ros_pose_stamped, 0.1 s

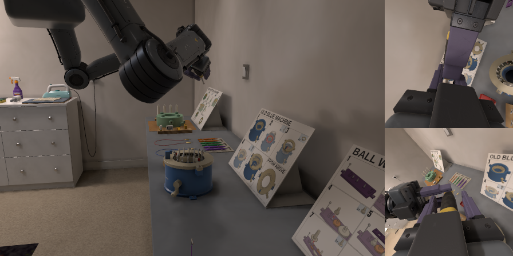R 492 -3 436, 58 71 -40, 58 -71 -41, 60. L 509 19 426, 61 -66 -43, -57 1 -82, 27. Base. Camera -47 -936 473, 47 85 -23, 88 -48 1
right_pose: {position: {x: 0.4921, y: -0.0034, z: 0.4361}, orientation: {x: -0.819, y: -0.174, z: -0.429, w: 0.340}}
right_gripper: {position: 0.0600}
left_pose: {position: {x: 0.5088, y: 0.0192, z: 0.4262}, orientation: {x: -0.469, y: 0.704, z: -0.527, w: 0.084}}
left_gripper: {position: 0.0267}
base: {forward: 0.0000, left: 0.0000, turn_left: 0.000}

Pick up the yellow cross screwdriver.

right_pose: {position: {x: 0.4924, y: -0.0044, z: 0.4372}, orientation: {x: -0.819, y: -0.174, z: -0.428, w: 0.340}}
right_gripper: {position: 0.0200}
left_pose: {position: {x: 0.5090, y: 0.0192, z: 0.4265}, orientation: {x: -0.468, y: 0.704, z: -0.527, w: 0.084}}
left_gripper: {position: 0.0000}
base: {forward: 0.0001, left: 0.0001, turn_left: 0.000}
